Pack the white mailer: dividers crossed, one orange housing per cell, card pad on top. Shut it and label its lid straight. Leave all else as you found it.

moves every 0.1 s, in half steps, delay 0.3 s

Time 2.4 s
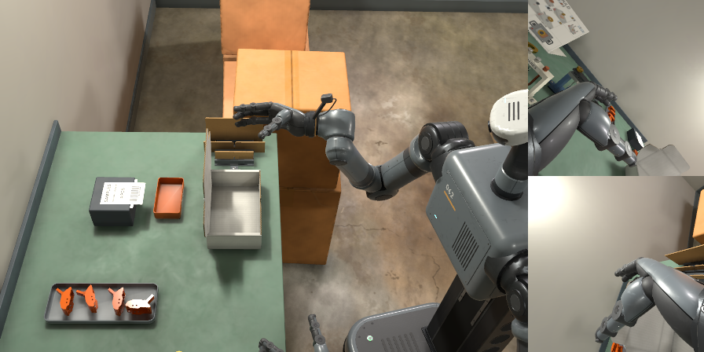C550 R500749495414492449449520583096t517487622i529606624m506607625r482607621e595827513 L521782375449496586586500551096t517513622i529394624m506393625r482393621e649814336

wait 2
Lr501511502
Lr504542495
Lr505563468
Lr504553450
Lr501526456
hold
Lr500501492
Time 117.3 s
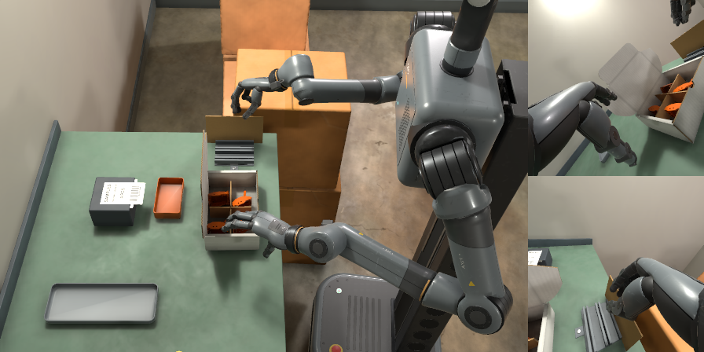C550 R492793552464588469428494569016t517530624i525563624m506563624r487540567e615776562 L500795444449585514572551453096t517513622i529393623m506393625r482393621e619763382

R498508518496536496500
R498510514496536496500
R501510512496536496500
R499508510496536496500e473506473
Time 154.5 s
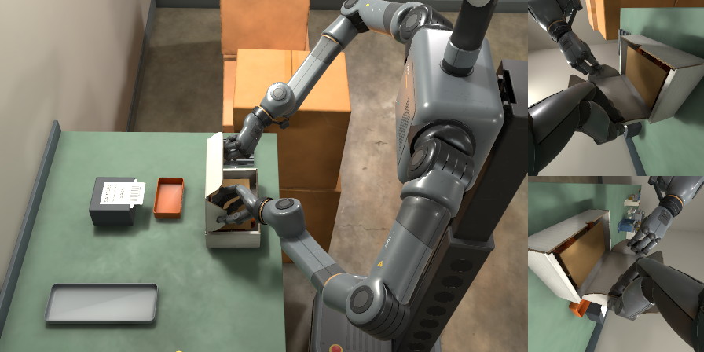C550 R481797512417554508489498401000t517534623i524548624m506549623r487542557e577739594 L482798462417555489515503401000t516467623i523454624m506448623r486440620e559741368

R519518496497506528500 L515522506501492526500
R518526500499504526500i499490495m500496498e571564460 L518526502501498526500
R518534502499502524500 L518532500501500524500
R518538502497498522500 L518538502501502522500
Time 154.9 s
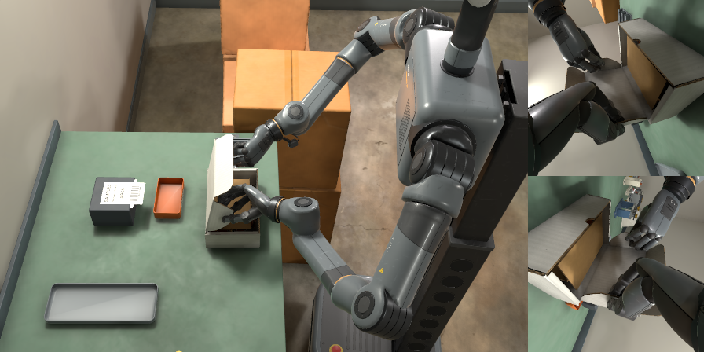C550 R485799511409538515480491402000t517534623i524548624m506549623r486542556e592758587 L485800464410539479526509404000t516467623i523454624m506447623r486440620e564752373

R516540500495494522500 L516540502501506522500
R514542504501488522500 L514542498495512522500
R511538505508482521500 L511540495490516521500
R507528507513482514500 L507532491486518515500t503485495i499513494r500501500
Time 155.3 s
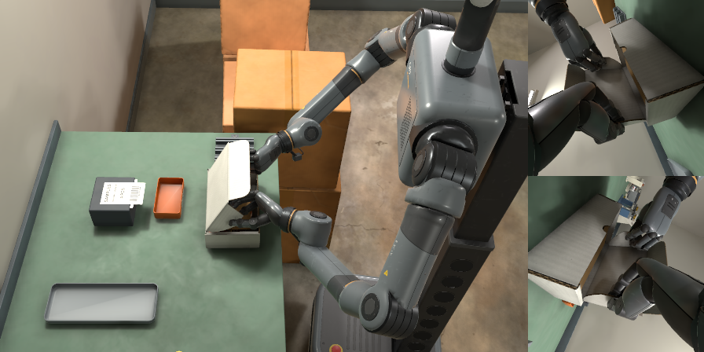C550 R489805511403521515482485403000t517534623i524547623m506549623r486542556e593759586 L490805464404522481522516404000t516466623i523453624m506447623r486441620e567757375

R503518506511488505500m500497499 L503522490487514507500
R500510504508492501500 L501514494490508501500
R498506504504496500500 Li499515493m500501500r500501500
hold
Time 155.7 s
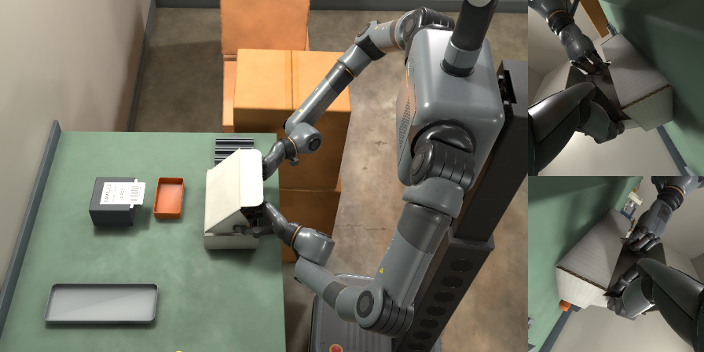C550 R491810512401509505494490401000t516534623i524547623m506549623r486542556e587755588 L491810463401509491510511401000t517465623i524452624m506448623r486441620e565755375

R498502500
Ri499489495m500497499
hold
Rt502511496i499492496m500498499
R498500500t501503499i500498499m500499500
R498498500t500499500i500501500m500501500 Lt502487495i499516492r500501500
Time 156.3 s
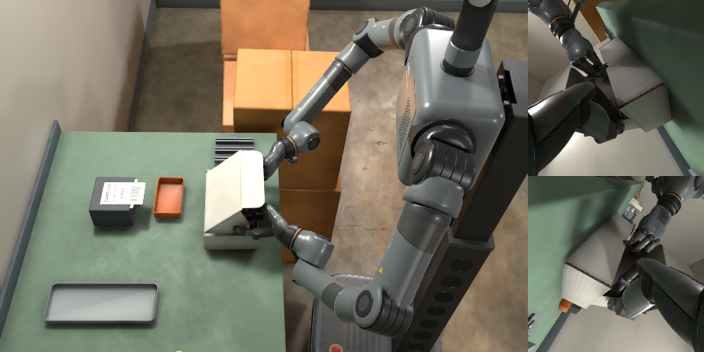C550 R491810512400508503496492400000t516534623i523547624m506550624r486542556e586754589 L492810463401509492509509401000t517465623i524452624m506448623r486442620e565755375

Rt500499500i500502500m500502500
R498498500t500499500i500502500m500502500
Rt500498500i500503500m500503500
R504498498t500494500i501509500m500509500r500499502
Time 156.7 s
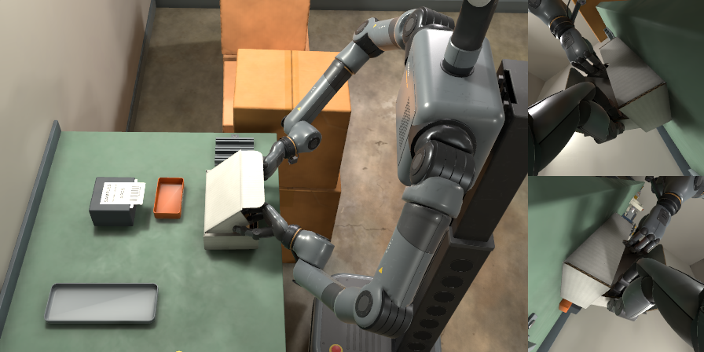C550 R491810512400509503496492400002t516531623i524548624m506551624r486542556e586754589 L491810463401509492509509401000t517465622i524452624m506448623r486443620e565755375

R520498498t500492500i501513500m500513500r500499505
R538496498t501495500i501514501m500512501r500498507
R551494498t501499500r500498506
R554496500t501503500r500499505 Lt502487496i499517492m500499500r500501500
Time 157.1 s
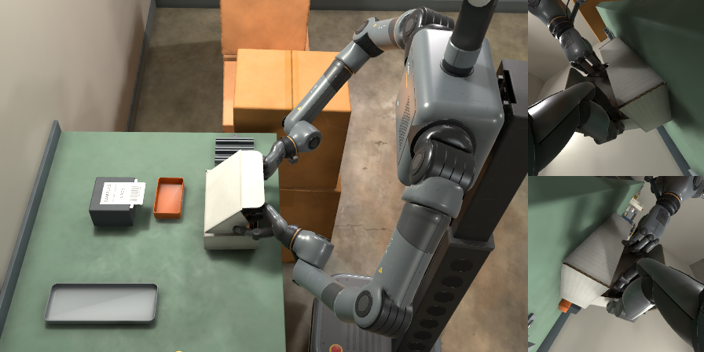C550 R493810512400509503496492400015t516526623i524556623m506559623r487542558e587753589 L491810463401509492509509401000t517465622i524452624m506448623r487443620e565755375

R557496499
R557492497498502498500t500498500i500505500m500504500r500500502e545498509
R553480490491506489500t500492500i501510500m500510500 Lt502488497m500503499r500501500
R548470483484508478500t500486500i501515500m500515500r500500501
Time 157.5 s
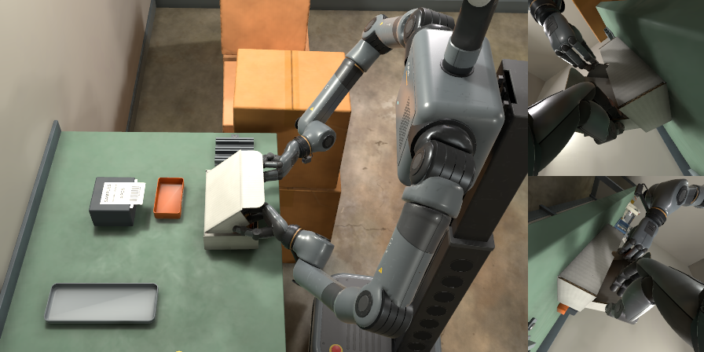C550 R505809512400509503496492400023t517526623i525565624m506566624r487540565e595752592 L491810463401509492509509401000t517465622i524452624m506447623r487444620e565755375

R541462479481510474500t500487500i501513500m500513500
R533458480479510471500 Lt502487496r500501500
R522458480477508473500
R514458482475506473500
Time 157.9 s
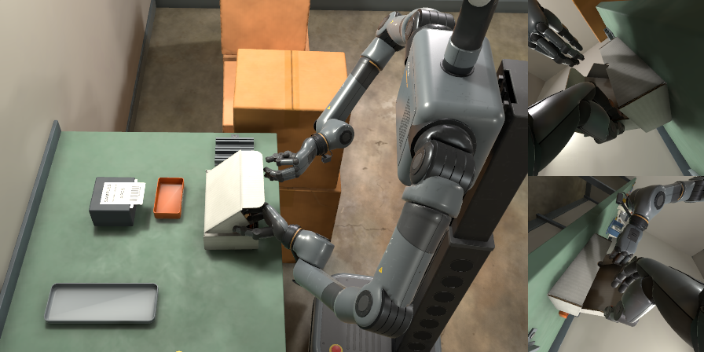C550 R515803509403524507489483402048t517515623i526579624m506580625r487540566e606751594 L491810463401509492509509401000t517466623i524452624m506448623r487445620e565755375

R506458483473504473500
R498458484475504475500
R490460485475506475500
R482462484475508475500
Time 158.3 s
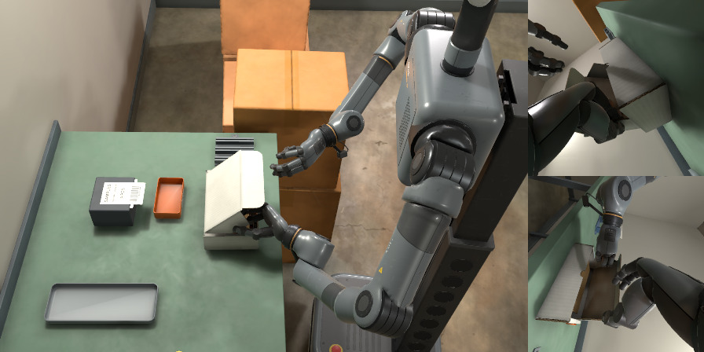C550 R519795505411545505479469407055t517511623i527582624m506583624r487540567e613750594 L491810463401509492509509401000t517466623i524452624m506448623r487445620e565755375

R474462485475508475500
R468464484475510473500e449492508
R463470486475512473500e437488509
R459476487479514473500e435492503
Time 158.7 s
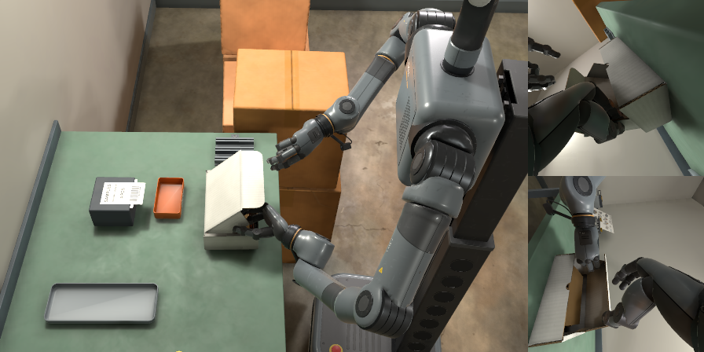C550 R516787501421562499468457416055t517511623i527582624m506583624r487540567e611751594 L492810463401509492509509401000t517466623i524452624m506448623r487445620e565755375

R457480487481516472500
R459482485483518470500
R460486483487520470500
R462490483489520471500
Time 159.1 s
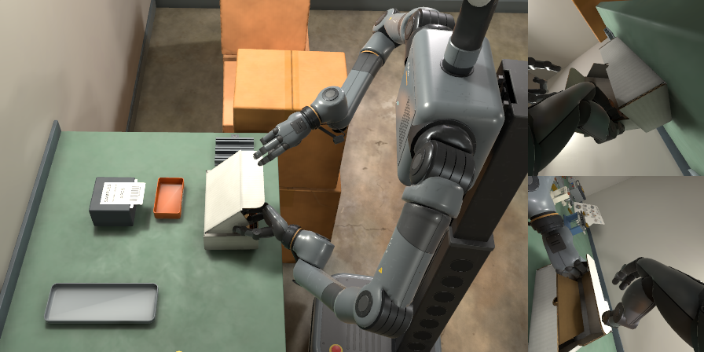C550 R508782498435576494450452428055t517511623i527582624m506583624r487540567e597750595 L491810463401509492509509401000t517466623i524452624m506448623r487445620e565755375

R466492484491522471500
R469494486495524471500
R473498487497522471500
R478500485497522470500
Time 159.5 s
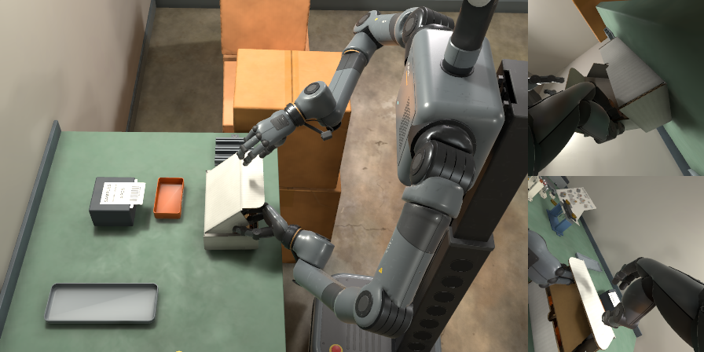C550 R501780495453588496430460441055t517511623i527582624m506583624r487540567e583750590 L491810463401509492509509401000t517466623i524452624m506448623r487445620e565755375

R480502486499524470500
R482502486501524470500e446498464
R485504488501522472500
R487504488501522472500
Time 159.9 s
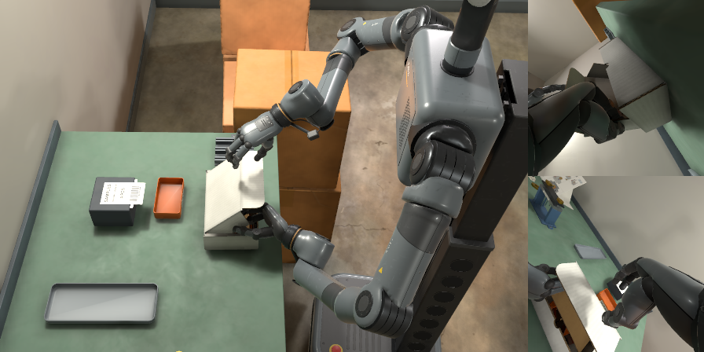C550 R496780492474597501413477455055t517511623i527582624m506583624r487540567e571751583 L491810463401509492509509401000t517466623i524452624m506448623r487445620e565755375

R489504489501522470500
R491506489501524470500
R493508491501524470500
R495506491501522470500
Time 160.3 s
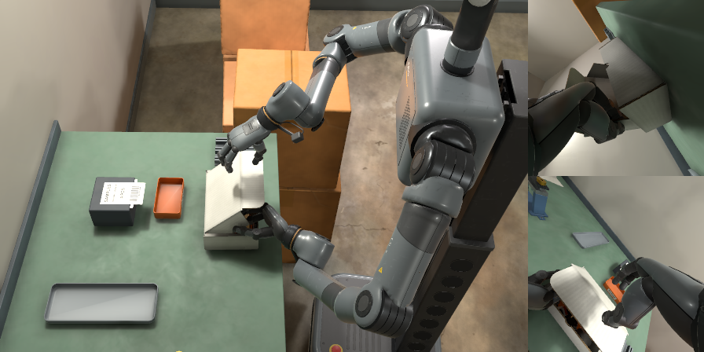C550 R494781490497600504404498471055t517511623i527582624m506583624r487540567e561751574 L491810463401509492509509401000t517466623i524452624m506448623r487445620e565755375

R497506494501522470500
R496506496501520472500
R496506498501516478500
R496504498500512484500
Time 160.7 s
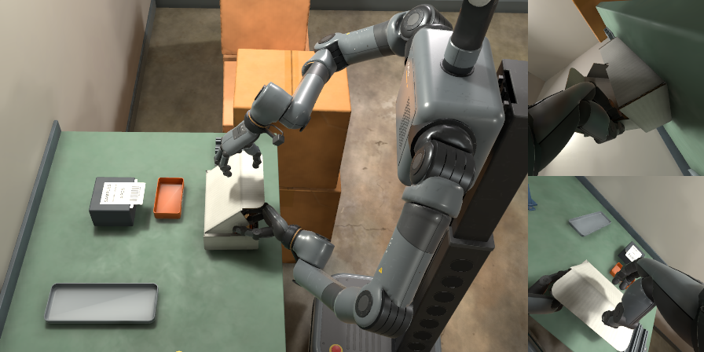C550 R494783488521598503403521488055t517511623i527582624m506583624r487540567e555752566 L491810463401509492509509401000t517466623i524452624m506448623r487445620e565755375

R500502500501508492500
R500500500500502498500
hold
hold
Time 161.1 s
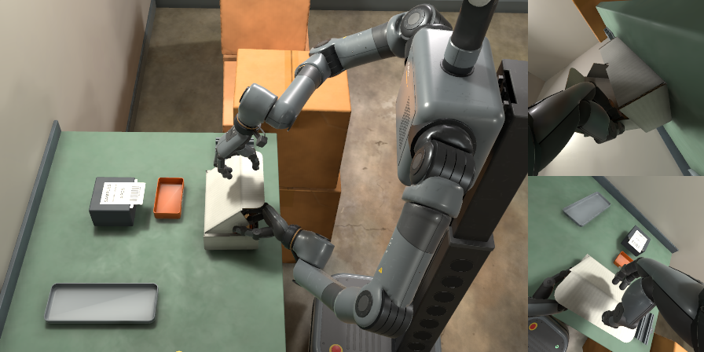C550 R494783488533594501406533497055t517511623i527582624m506583624r487540567e552752561 L491810463401509492509509401000t517466623i524452624m506448623r487445620e565755375

R506516501500500502500
R510532501500498504500 Lt502491497i499513494r500501500
R512536501500498504500 L502504500t501497499i500504498m500501499r500501500
R510530499 L502500500500500500500t500501500i500499500m500499500r500499500
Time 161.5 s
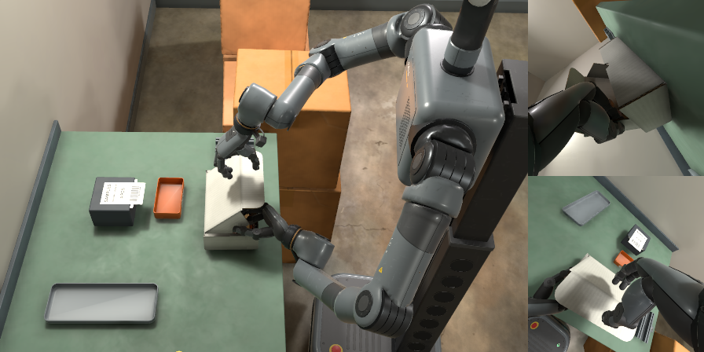C550 R495785488533595501406533497055t517511623i527582624m506583624r487540567e553752562 L491810463401509492509509401000t517466623i524452624m506448623r487445620e565755375

R506520501500500502500e505502509 L502500500t500501500m500498500r500498500
Lt500501500i500498501m500497500r500497500
R502502500 Lt500502500i500498500m500497500r500496500
L502500500t500506500i501492501m500493501r499494500
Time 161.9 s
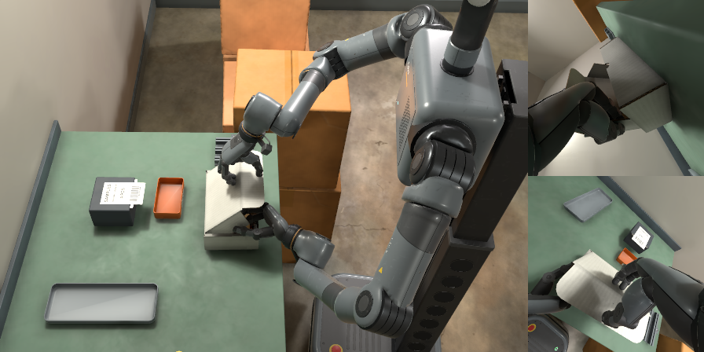C550 R496791488530595501405530496055t517511623i527582624m506582624r487540567e555754563 L492810463401509492509509401002t517467623i524450624m506447623r487445620e565755375

L518498502t500509500i501486500m500489501r499491501
L538496502t500506500
Rm500500501 L550496504t500502501i501488500m500494501
L556494504t500498501i501494499
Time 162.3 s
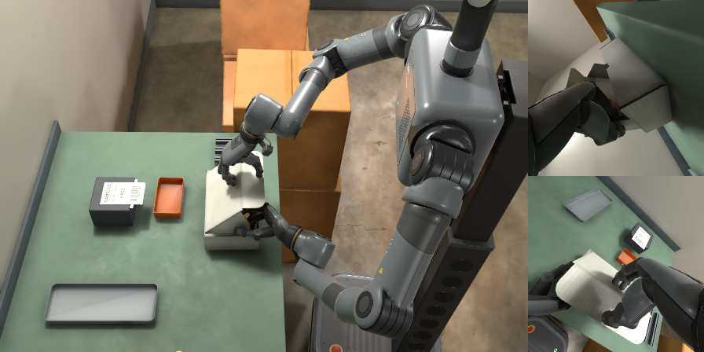C550 R497791488530595501405530496055t517511623i527582624m506583624r487540567e555754564 L493810463401509492509509401013t516473623i524445626m506440624r486438620e566755374

L558494505t500497500r500499500
L554494500500502500500t500499500i500498499m500498500r500498500
L540496486499510492500t500502500i500497500m500496500r500497500
L521498472498516484500m500497500r500497500
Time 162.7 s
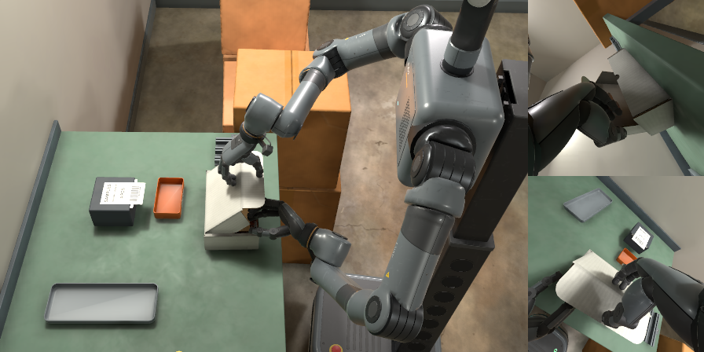C550 R497791488530595501405530496055t517511623i527582624m506583625r487540567e555754564 L505809464401509492509509401023t516474624i525434625m506435625r486434621e571756372

L507498459499516476500
Rm500499500 L498496449497514471500
L490494447496508467500
L482490450494500467500
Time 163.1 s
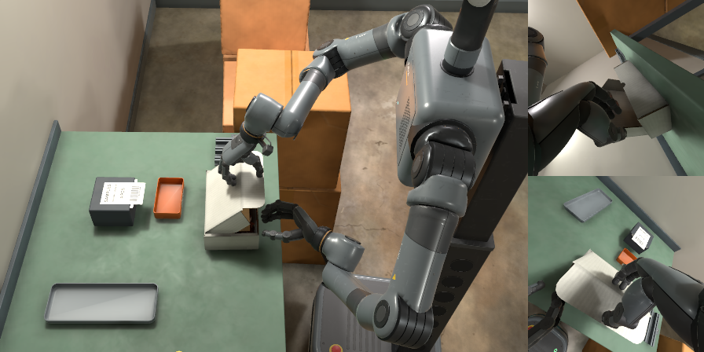C550 R497791488530595501405530496055t517511623i527582624m506583625r487540567e555754564 L511809459402520501500508400027t516475624i525431625m506431625r485431621e572746365

L473488457492496467500
L462486463492494467500
L451486468494490467500
L442484475498490468500e478460497
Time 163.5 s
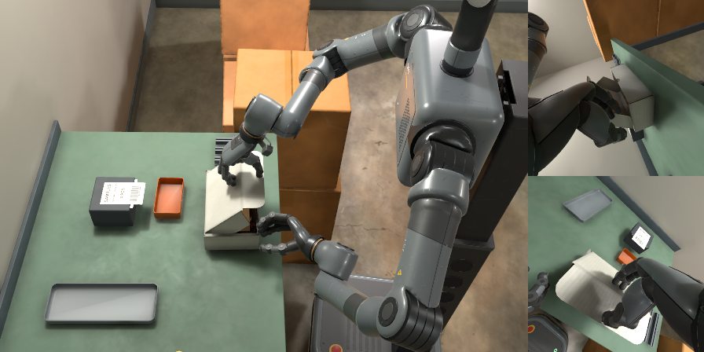C550 R497791488530595501405530496055t517511623i527582624m506583625r487540567e555754564 L508808448410543502499503400028t516476624i525431625m506431625r485431621e570730358

L433484484502490466500
L428484492506490466500
L427484504512492469500
L428484514515492472500
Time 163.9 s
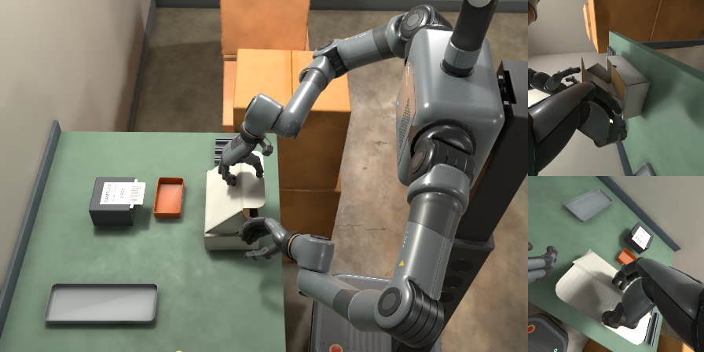C550 R497791488530595501405530496055t517511623i527582624m506583625r487540567e555754564 L496805443424565495507500400028t516476624i525431625m506431625r485431621e566721357

L431488526517492472500
L433492539519494472500
Rm500500499 L437498555521496472500
L444506568521498472500
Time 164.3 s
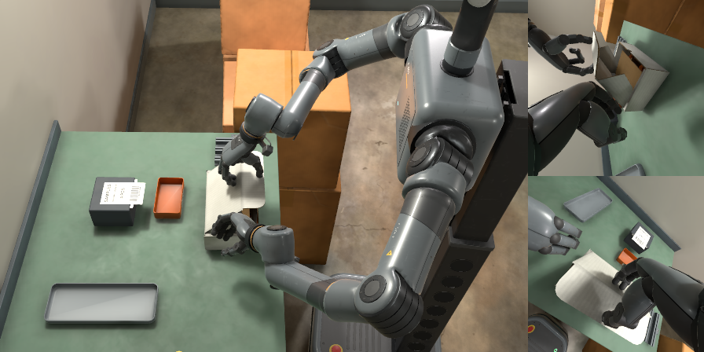C550 R497791488530595501405530496055t517511623i527582624m506583625r487540567e555754564 L481803446441581499513508401028t516476624i525431625m506431625r485431621e556720362

L453514579519500474500
L458520586517504474500
L464526588515504474500
L470532585513504471500
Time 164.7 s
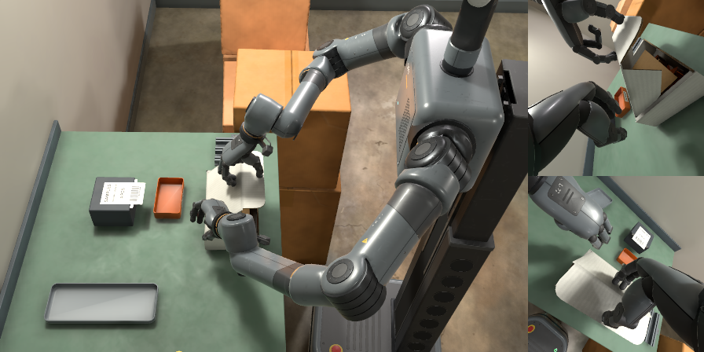C550 R497791488530595501405530496055t517511623i527582624m506583624r487540567e555754564 L469804460459591512517520404028t516476624i525431625m506431625r485431621e542725373

Rm500499501 L478540570507504471500e458536582
L484544549501504476500e467528575
R502500500 L493544525498502486500
L499540508
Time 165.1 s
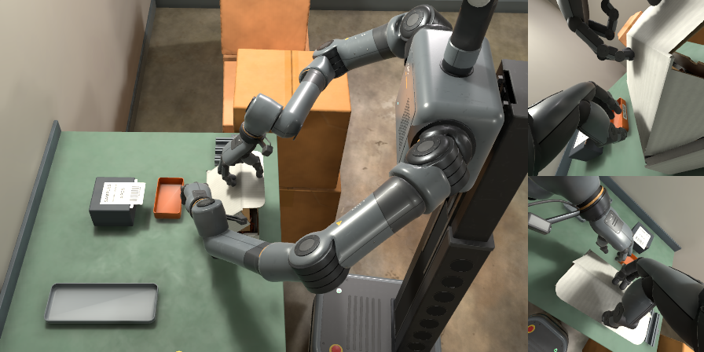C550 R497791488530595501405530496055t517511623i527582624m506583624r487540567e555754564 L463812479481596521519525405028t516476624i525431625m506431625r485431621e530732390

L502526498
hold
hold
hold
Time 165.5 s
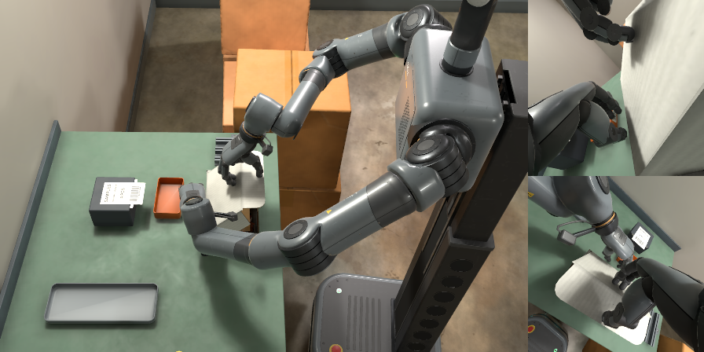C550 R497791488530595501405530496055t517511623i527582624m506583625r487540567e555754564 L462820482488597521520523405028t516476624i525431625m506431625r485431621e528737398

L508498499
L516496498502502502500
R506502501499500508500 L514496498
R510504501500500516500
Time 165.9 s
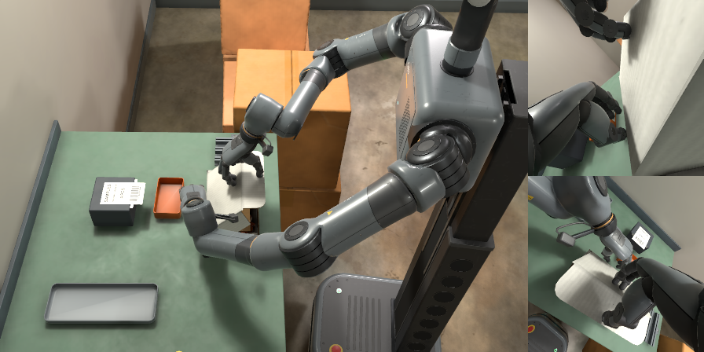C550 R497791488530595501405530496055t517511623i527582624m506582625r487540567e555754564 L463820482487597521520523405028t516476624i525431625m506431625r485431621e529737398

R512506501500500520500
R510508501497500522500
R510512501499500526500
R510514501499502528500t500501501
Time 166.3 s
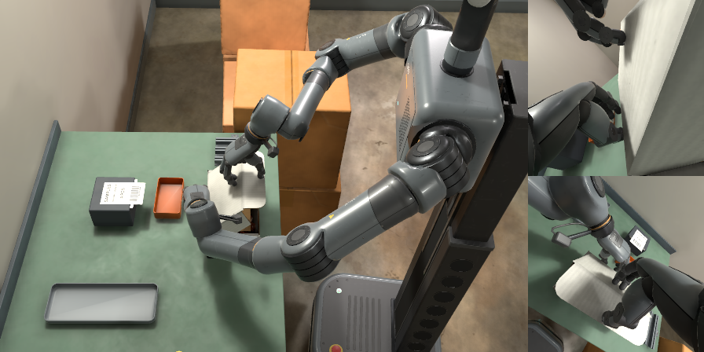C550 R498792488521598501402521496055t517511623i527582624m506582625r487540567e558755566 L465819481487597521519524405028t516476624i525431625m506431625r485431621e529737396

R510514501499502528500
R508514499499500528500t500502501i500498501
R504516500499500530500t500506499i500497500m500497499r500500499
R502516500499500530500t500509499i500495500m500496499r500500497
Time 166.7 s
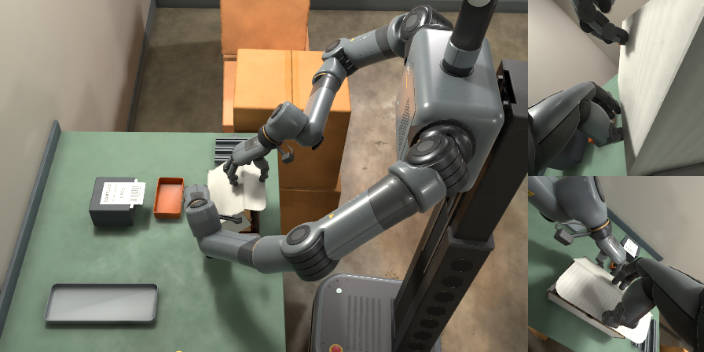C550 R499794488501600500400501497054t517512624i527582624m506582625r487540567e564758570 L465819482487597521519524405028t516476624i525431625m506431625r485431621e529737396

R504516500499500528500
R504516500499500528500m500496500r500500497
R502518500499500528500i500497500r500501498
R500518500499500528500t501506500i500497500m500496500e517506508
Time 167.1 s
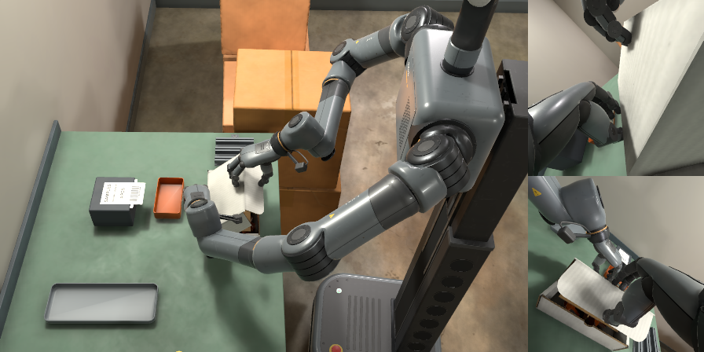C550 R499797488480598499402479497048t516515623i527580625m506580624r487540564e570760572 L465819482487597521519524405028t516476624i525431625m506431625r485431621e529737396

R498516500499500526500i500497500
R498516502499500526500t501506500i500497500m500497500
R498518500499500526500t501507500i500497500m500497500
R496516500499500526500t501507499i500497500m500497500
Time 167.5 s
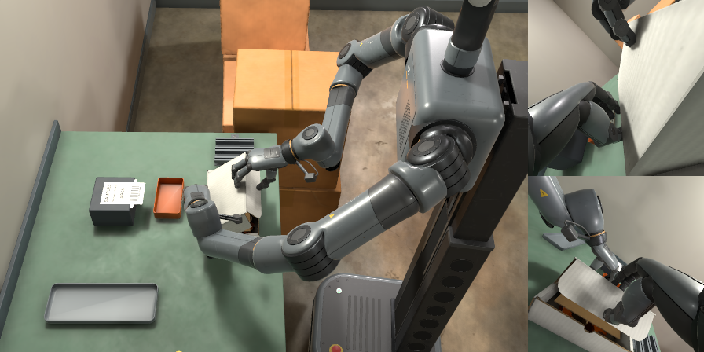C550 R499799488460592498408460497044t516517624i526577625m506577624r487541562e575762574 L465819482487597521519524405028t516476624i525431625m506431625r485431621e529737396

R496516500499500526500t501507499i500497500m500496500 Lt502499499
R496518502499500526500t501507499i500497500
R496520500499500526500
R498520500499500524500
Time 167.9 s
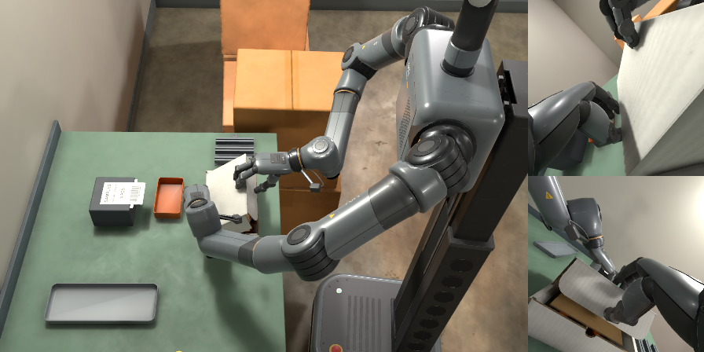C550 R499801488443582498418443497040t516519623i526576625m506575624r487541562e578764573 L465819482487597521518524405028t516476624i525431625m506431625r485431621e529737396

R498520500499500522500 Lt503500500
R500522500498498518500
R504522500499498512500 Lt503500501
R504520500499500506500
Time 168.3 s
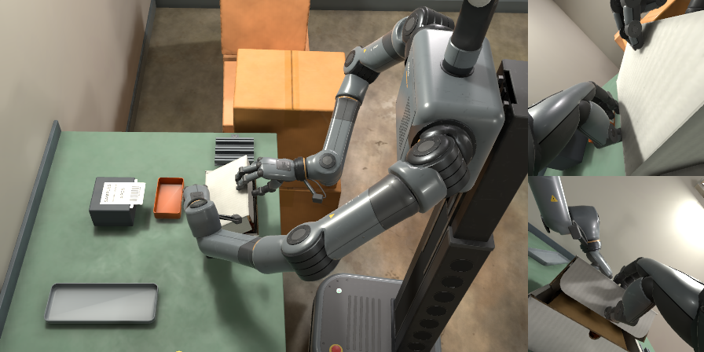C550 R498804488429570497430429498038t516520623i526574625m506574624r487541562e579766571 L465819482487597521518524405027t516475623i525431625m506431625r485431621e529737396

R504518500
R506514501500500498500
R504510500
hold
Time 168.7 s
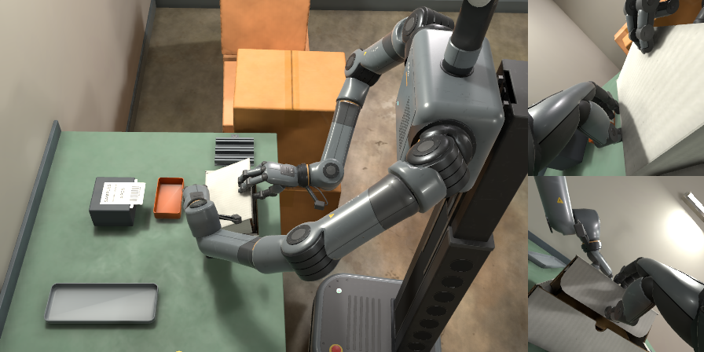C550 R500807488425566497434425498038t516520623i526575625m506575624r487541562e580767571 L464819481487597521518524405028t516476624i525431625m506431625r485431621e529737396

R498504500
hold
R498504500500500498500t501503499
R500506500501500492500t500501500i500499500m500499500e496496502
R500506500502500484500t500499500i500501500m500501500e497496506
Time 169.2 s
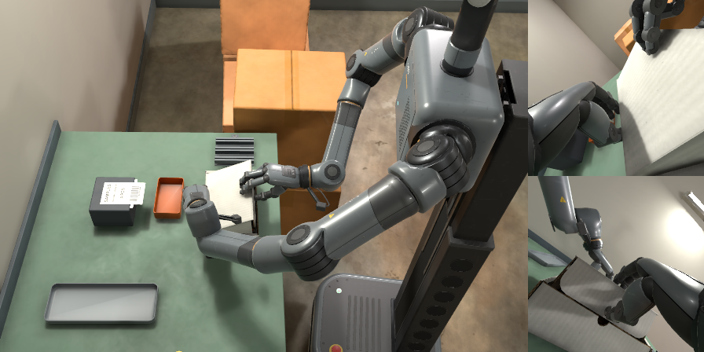C550 R501808488425567497434425498039t516520623i526575625m506575625r487541562e581767571 L464819481487597521518524405028t517476624i525431625m506431625r485431621e529737396

R502506500501500476500i500502500m500502500
R502508502501500470500t501500500
R502508502502500468500 Lt503499500
R500506502502502466500 L502498500t501496500i500503500m500503500r500503500
